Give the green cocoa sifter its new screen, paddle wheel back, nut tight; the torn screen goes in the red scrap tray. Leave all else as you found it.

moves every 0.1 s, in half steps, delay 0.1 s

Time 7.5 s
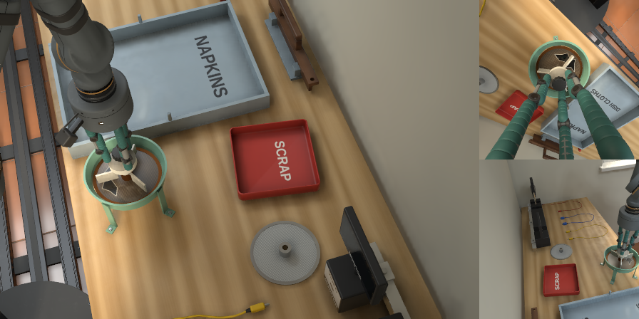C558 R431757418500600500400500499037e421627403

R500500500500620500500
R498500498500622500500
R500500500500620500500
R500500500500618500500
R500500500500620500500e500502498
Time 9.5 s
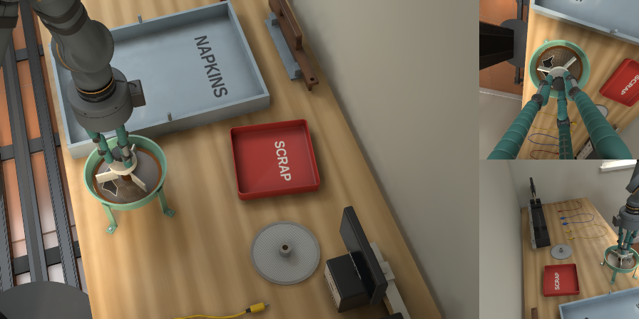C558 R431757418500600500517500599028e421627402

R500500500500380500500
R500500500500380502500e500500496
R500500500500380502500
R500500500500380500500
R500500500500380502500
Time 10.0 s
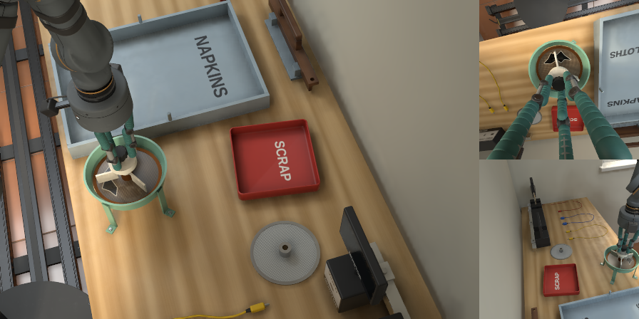C558 R431757418500600500418500558028e420627402

R500500500500380502500
R500500500500380500500
R500500500500380502500
R500500500500380502500
R500500500500380500500
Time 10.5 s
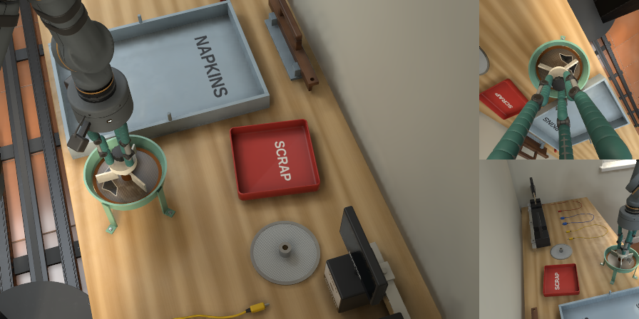C558 R431757418500600500413500452028e421627402

R500500500500380500500
R500500500500378500500
R500500500500380500500
R500500500500380500500
R500500500500380500500
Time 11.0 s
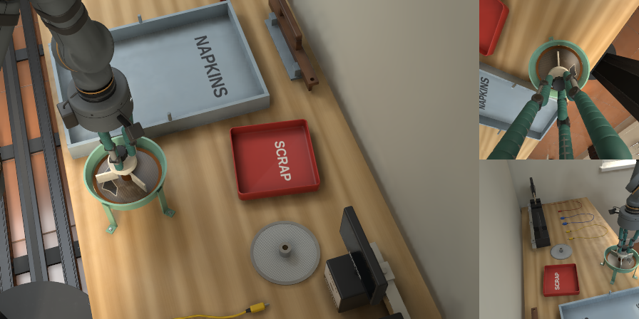C558 R431757418500600500506500400028e421627403

R500500500500388500500e496502494
R500500500500430500500
R500500500500474500500
hold
hold
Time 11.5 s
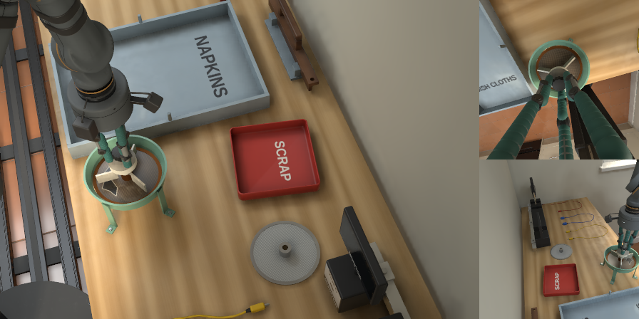C558 R431757418500600500565500424028e421627402

R500500500500550500510
R500498500500600500508
R500498500500618500500
R500500500500620500500
R500500500500622500500
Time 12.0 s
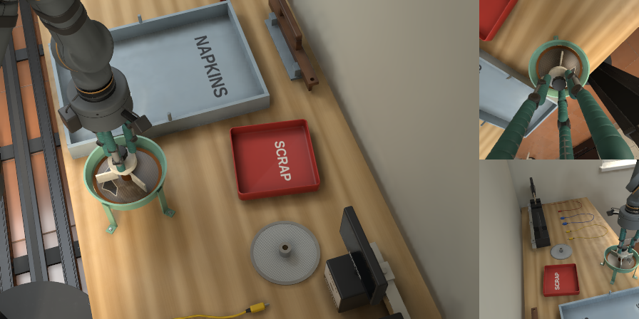C558 R431757418500600500502500400036e421627402

R500500500498620500500
R500500500498618500500
R500500500500618500500
R500500500500620500500e498504492
R500500500500620500500
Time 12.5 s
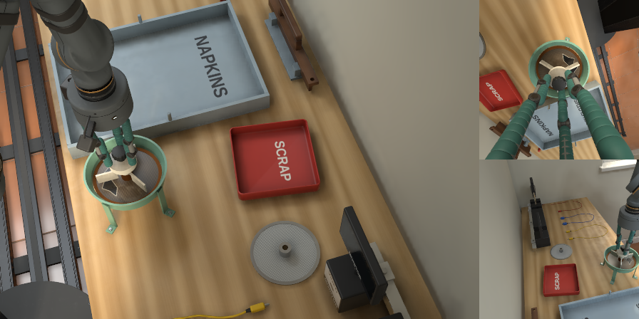C558 R431757418500600500411500455036e421627403

R498500500500620500500
R500500500500620500500
R500500500500620500500
R500500500500620498500
R500500500500620498500
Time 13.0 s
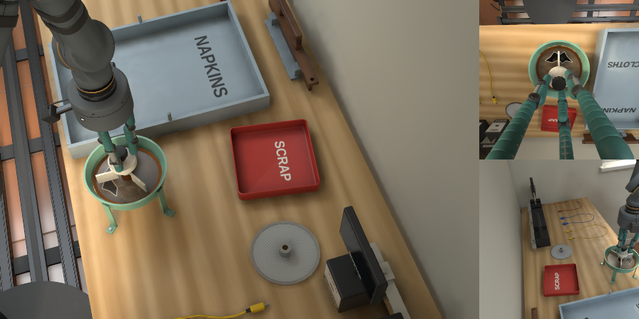C558 R431757418500600500421500561036e421627402

R500500500500620500500
R500500500500622500500
R500500500500622500500e498502496
R500500500500618500500
R500500500500618500500
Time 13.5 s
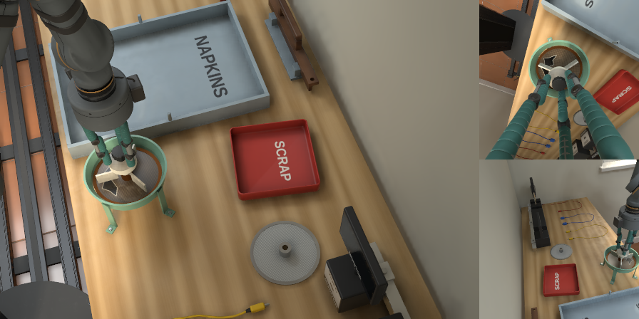C558 R431757418500600500522500598036e421627402

R500500500500620500500
R500500500500620500500e498502494
R500500500498620500500
R498500498498602500485
R500500500500518498500
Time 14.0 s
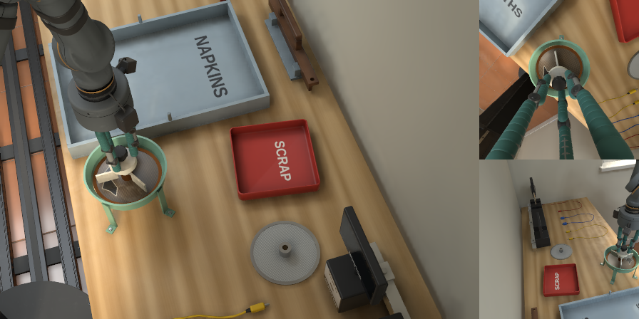C558 R431757418499600500597501524036e421627402

R500500502502430498500
R500500500500388500500
R500500500500380500500
R500500500500380502500e500502496
R500500500500380502493
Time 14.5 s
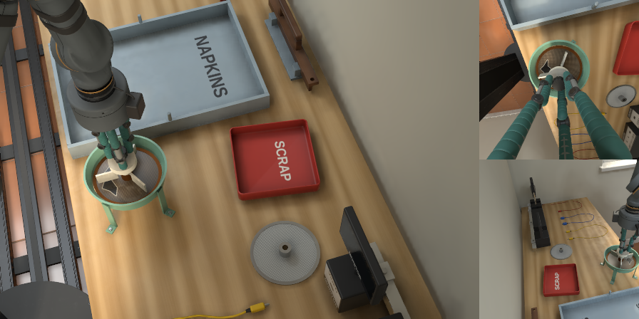C558 R431757418500600500558500581028e421627402

R500500500500380500504
R500500500500380500500
R500500500500380500500
R500500500500378500500
R500500500500380502500
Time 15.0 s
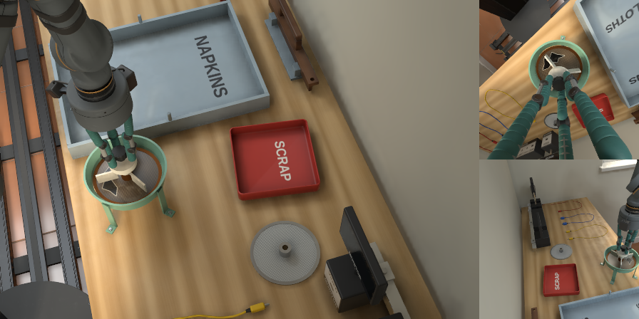C558 R431757418500600500451500587027e420627402

R500500500500380502500
R500500500500380500500
R500500500500380500500e496502494
R500500500500380500500
R500500500500380500500
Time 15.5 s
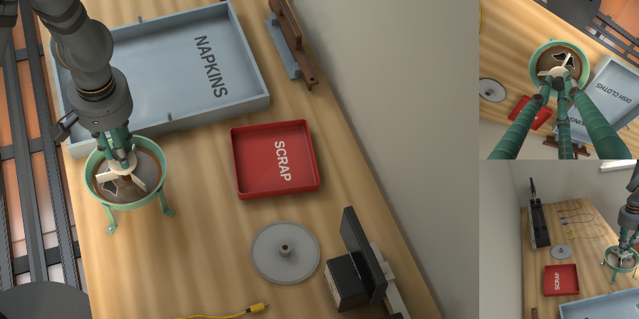C558 R431757418500600500400500494028e420627402

R500500500500380502500
R500500500500380502500
R500500500500380500500
R500500500500380500500
R500500500500380500500
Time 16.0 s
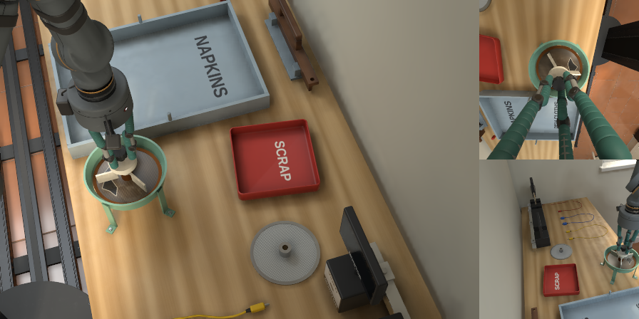C558 R431757418500600500462500408028e421627402

R500500500500380500500
R500500500500380500500
R500500500500388500500
R500500500500430500500
R500500500500474500500
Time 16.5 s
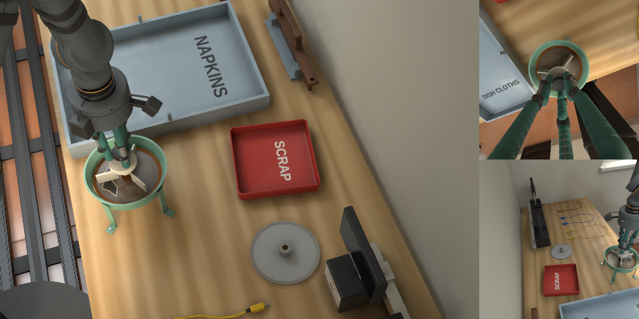C558 R431757418500600500562500421028e421627403

hold
hold
R500500500500550500510
R500500500500600500509e496504492
R500500500500620500500
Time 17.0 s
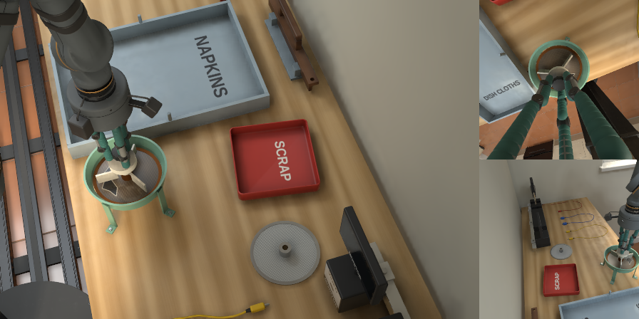C558 R431757418500600500545500411029e421627403

R500500500500622500500
R498500500500620500500
R500500500500620500500
R500500500500620500500
R500500500500620500500
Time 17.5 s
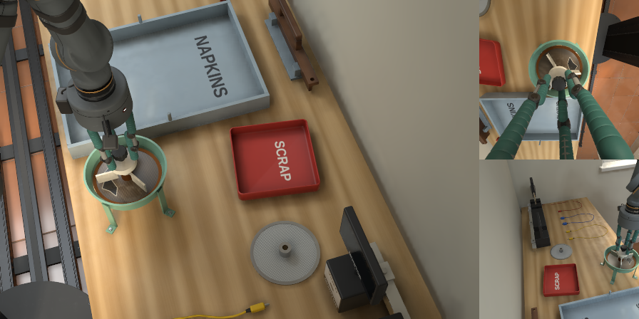C558 R431757418500600500439500421037e420627402

R500500500500620500500
R500500500500620500500
R500500500500620500500
R500500500500622500500
R500500500500620500500
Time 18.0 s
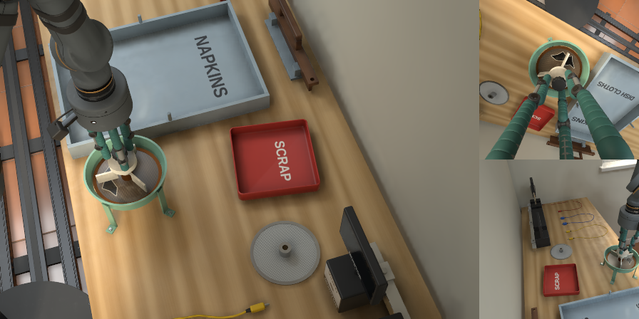C558 R431757418500600500402500521037e421627402

R500500500500618500500e496502492
R500500500500620500500
R500500500500620500500
R500500500500620500500
R500500500500620500500
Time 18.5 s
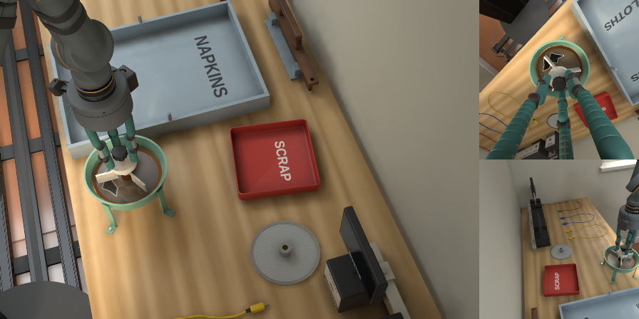C558 R431757418500600500477500597037e420627402

R500500500500620500500
R500500500500620500500
R500500500500618500500
R500500500498620500500e496500494
R500500500498620498500
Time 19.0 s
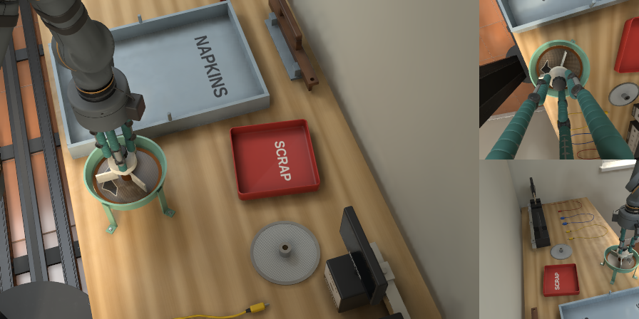C558 R431757418499600500578500563037e421627402

R498500498500602498485
R500500500500520500500
R500500500500432500500
R500500502500388500500
R500500500500380500500
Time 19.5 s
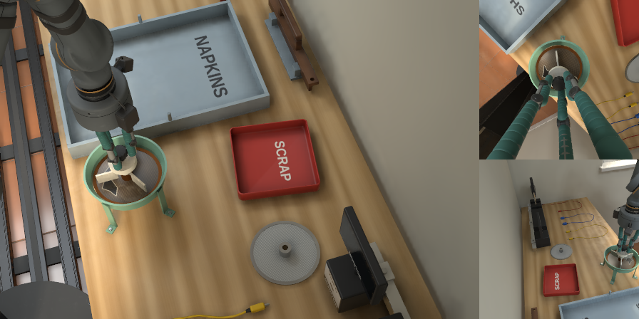C558 R431757418500600500588500548028e420627402

R500500500500380502500
R500500500500380502493
R500500500500380500500
R500500500500380500500
R500500500500380502500e498502492
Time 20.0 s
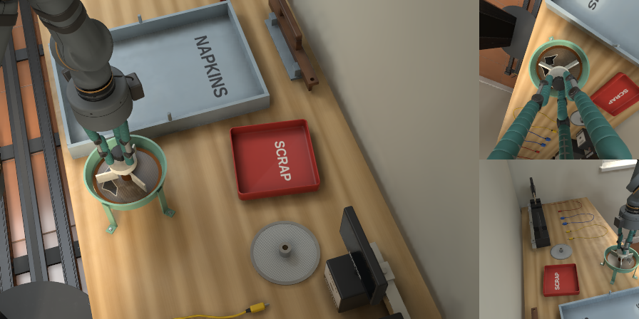C558 R431756418500600500494500600028e420627402

R500500500500380502500
R500500500500380500500
R500500500500380500500
R500500500500380502500
R500500500500380502500
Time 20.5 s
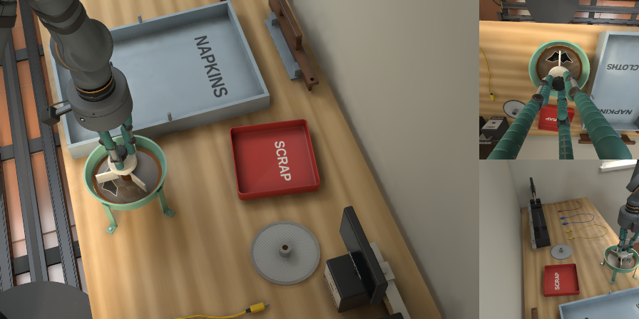C558 R431756418500600500408500538028e420627402

R500500500500380502500
R498500500500380502500
R498500500500380502500
R500500500500380500500
R500498500500382500500
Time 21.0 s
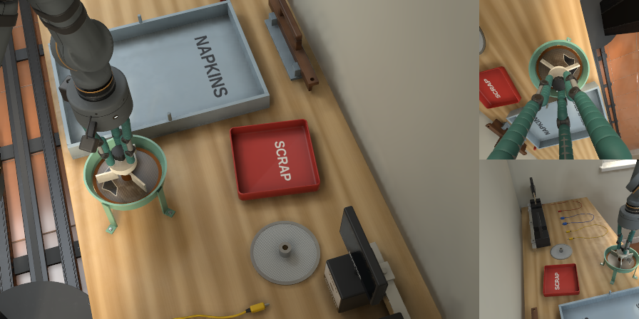C558 R431756418500600500426500433028e420626402

R500498500500380500500
R500498500500378500500
R500498500500378500500
R500498500500380500500
R500498500500390500500
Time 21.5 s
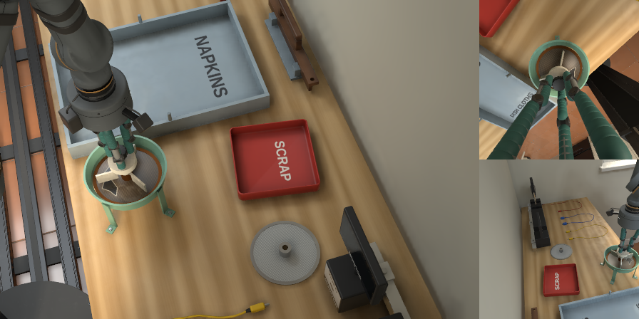C558 R431756418500600500528500404028e421626402

R500500500500430500500
R500500500500474500500
hold
hold
R500500500498550500510e496504496
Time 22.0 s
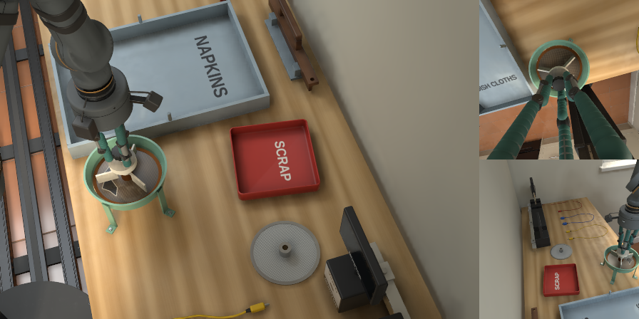C558 R431756418500600500566500424028e421626402

R498500500498600500509
R498500500500620500500
R500500500500620500500
R502500500500620500500
R500500500500618500500
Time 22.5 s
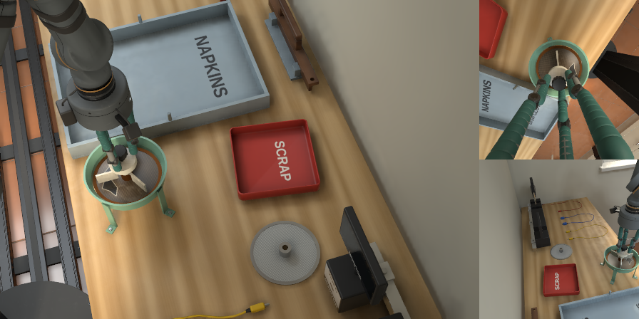C558 R431756418500600500479500402037e420627402

R498500500500618500500
R500500500500620500500
R500500500500620500500
R500500500500620500500
R500500500500620500500
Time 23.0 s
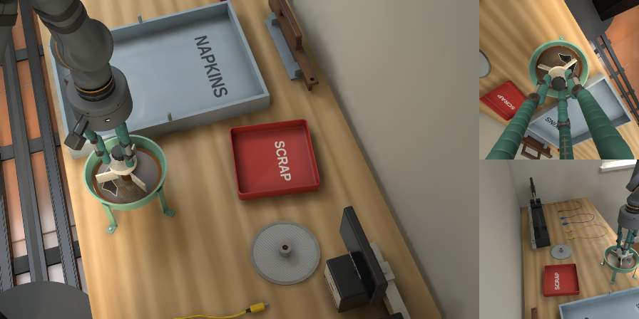C558 R431756418500600500403500476037e421626402

R500500500500620500500e498500496
R500500500500620500500
R500500500500620500500
R500500500500620500500
R500500500498620500500e498500498
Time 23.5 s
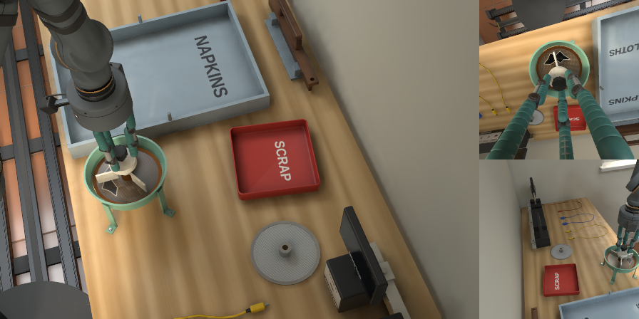C558 R431756418500600500437500577037e421626402

R500500500498620500500
R500500500500618500500
R500500500500620498500
R500500500500620498500
R500500500500620500500
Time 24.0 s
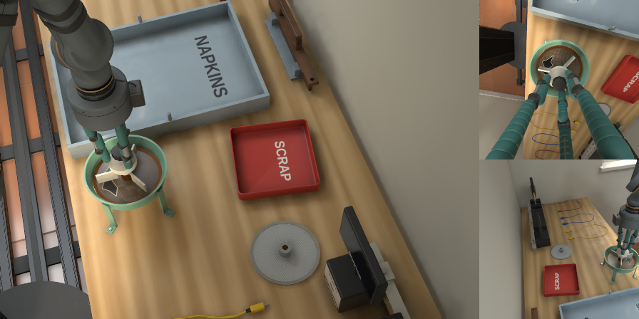C558 R431756418500600500542500591037e420627402

R500500500500620500500
R500500500500618500500
R500500502500602500485e496504492
R500500500500520500500
R500498498500432500500
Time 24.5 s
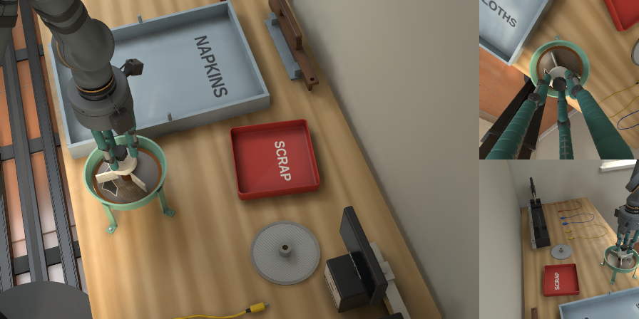C558 R431756418500600500599500515033e420627402

R500500500500388500500
R500500500500380500500
R500500500500380500491
R500500500500380500500
R500500500500380500500
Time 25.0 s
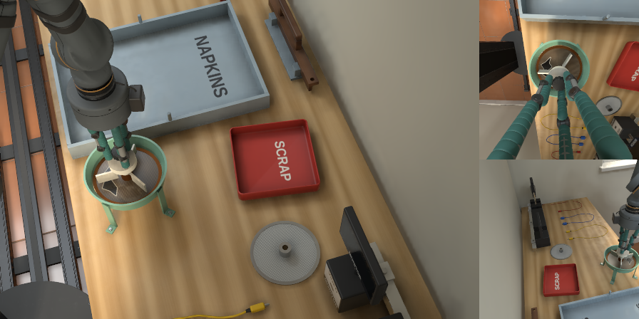C558 R431756418500600500538500593028e420627402

R500500500500380500500
R500500500500382502500
R500500500500382502500
R500500500500380500500
R498500500500380502500e498502496
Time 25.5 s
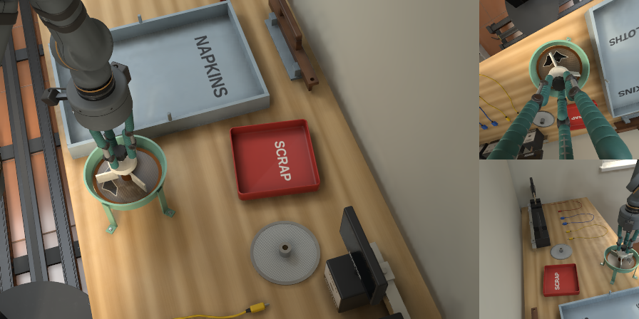C558 R431756418500600500433500575028e421626402

R498500500500380502500
R498500500500380502500
R498500500500380502500
R498500500500382502500
R498500500500380502500
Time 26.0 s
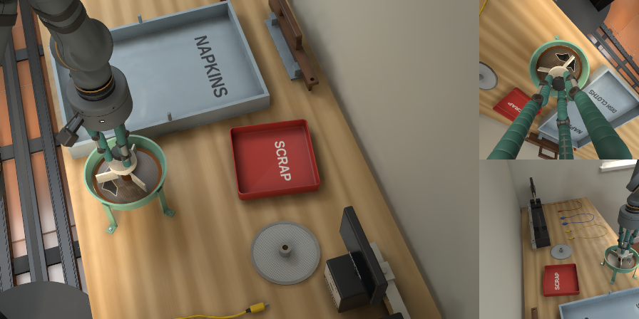C558 R431756418500600500404500472028e420626402

R498498500500380500500
R498498500500380500500
R498496500500380502500
R498496500500380500500
R498494500500380500500
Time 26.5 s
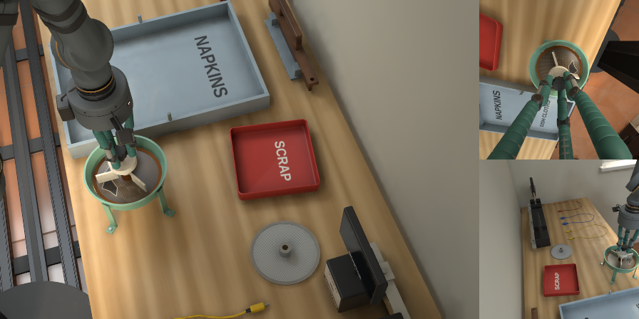C558 R431756418500600500483500401028e420626402

R500494500500380500500
R500496500500390500500
R500498500500430500500
hold
hold
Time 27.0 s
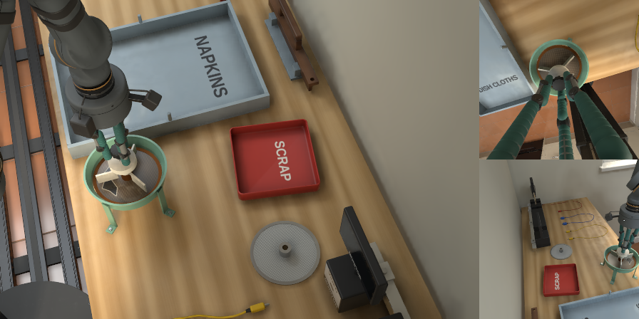C558 R431755418500600500565500424028e420625402

R500500500500500500500
R500498500500502500500
R502492500500516500500
R504486500500528500500
R518492507500534500500
R532504511500536500500
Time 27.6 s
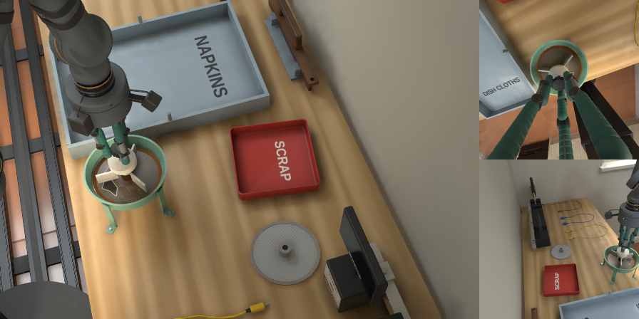C558 R431753418500600500556500417028e420624400

R551516518500536500500
R565526522500536500500
R569534522500536498500
R569538522500536498500
R565544522500534498500e544550515
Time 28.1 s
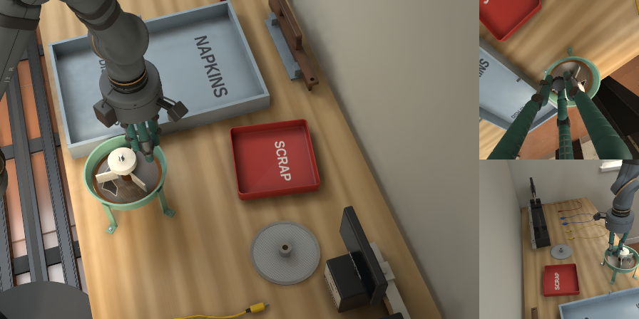C558 R445758423499600500525500403028e429631404

R561550520500534498500
R557556518500536498500
R553560518500536498500
R544564515500536498500
R534566513502534496500
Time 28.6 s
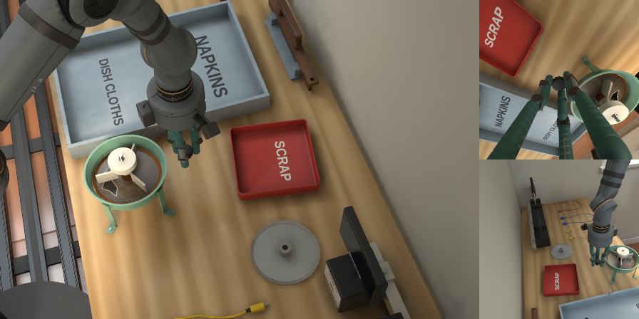C558 R461772428499600499492499400028e442646410

R524568509502534496500
R516564506500534498500
R508554502500536498500
R504540502500536498500
R500526500500536500500
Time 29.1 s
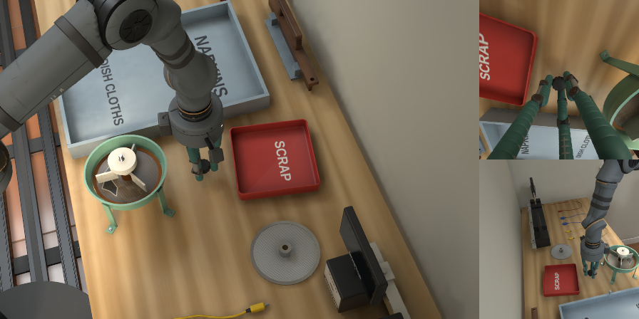C558 R467790430500600500459499409028e449662414

R498516500500532500500
R500508500502520498500
hold
hold
R500502500498498502514
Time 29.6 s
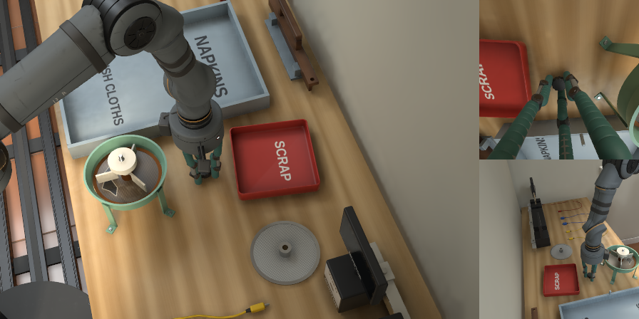C558 R467793430501600501439501420028e450665415

R500500500
R500498500
R500490498500500500535
R498474498
R500454500
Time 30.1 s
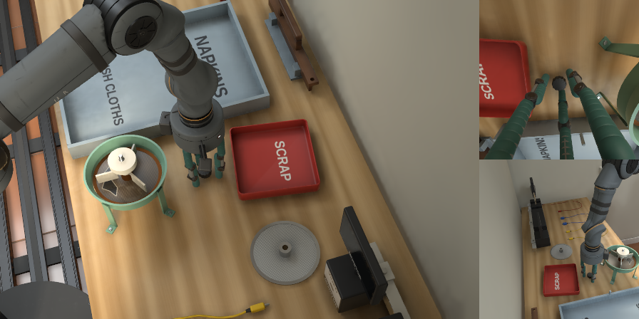C558 R468793430500600500440500420048e450665415

R500430500
R498412500
R492408498500500500500
R484414496
R472424489
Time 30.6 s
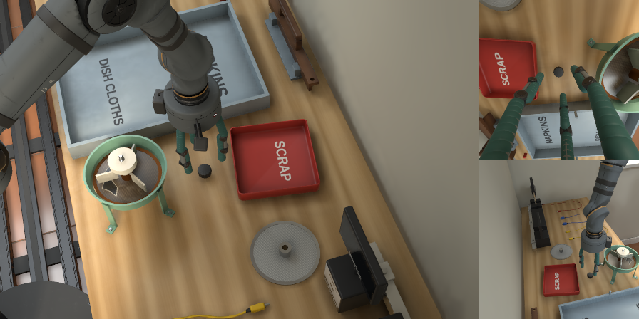C558 R467774430500600500440501420067e445648411

R458432485
R439442480
R423452476
R413464471
R409478469
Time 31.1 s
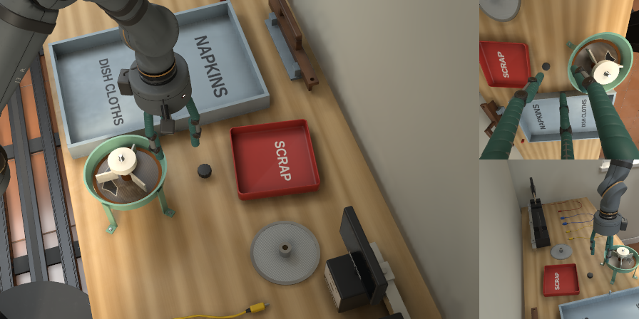C558 R453756426501600501440501420067e432631404

R411492469
R421502474
R445510482e476502499
R470520491e490512502
R488536496e508528514
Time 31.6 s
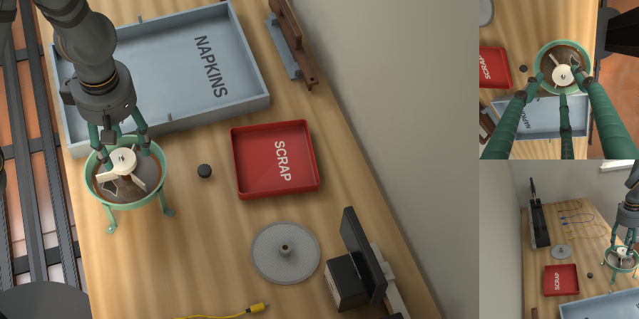C558 R432754419501600500440501420067e420625401

R498546498e517538521
R502540502
R500526500500500500479
R500512500
R500506500
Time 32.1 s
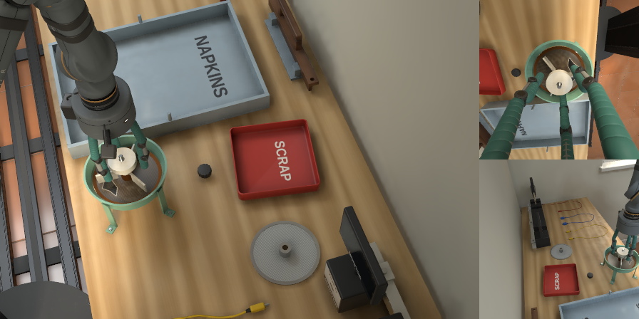C558 R431763418500600500440500420067e423632406

hold
hold
hold
hold
R500500500500500500493
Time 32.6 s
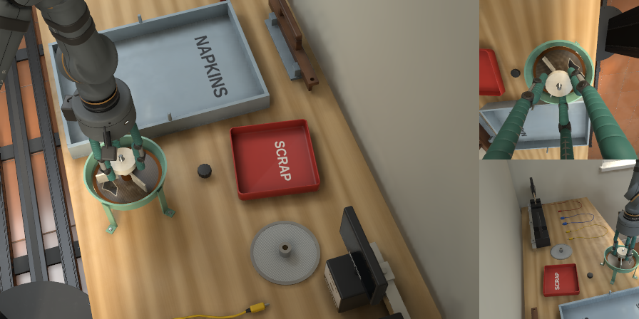C558 R431764418500600500440500420052e423633406

R500500500500500500504
hold
hold
R500480500
R500458500
R498444500
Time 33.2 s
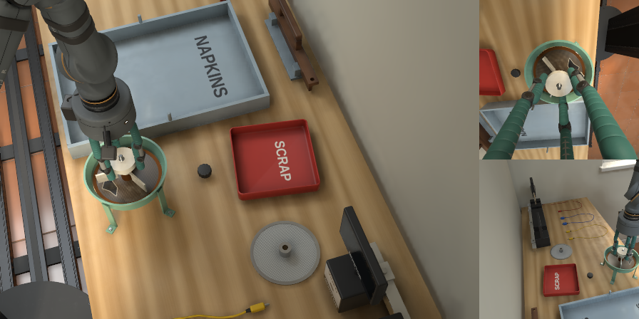C558 R431762418500600500440500420051e423631405

R500438500
R500438500
R500444498
R508458490
R521474479
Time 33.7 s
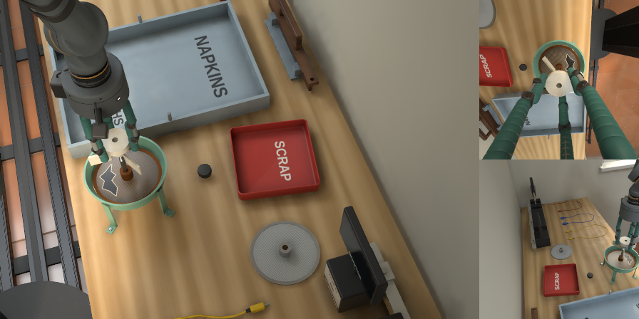C558 R431746418500600500440500420051e416620395

R541486457
R558492438
R566502426
R566516424
R564532430
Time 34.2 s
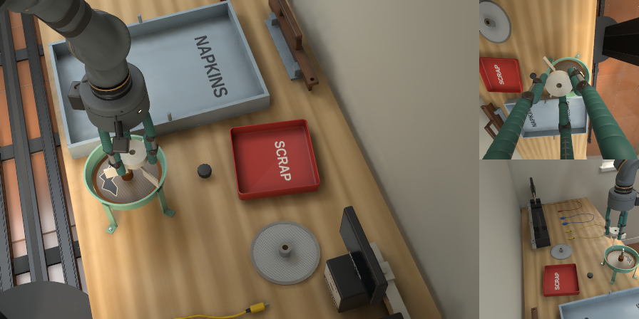C558 R443743405499600500440500420051e420619384

R560544438
R550554447
R541564457
R533574465
R525580473
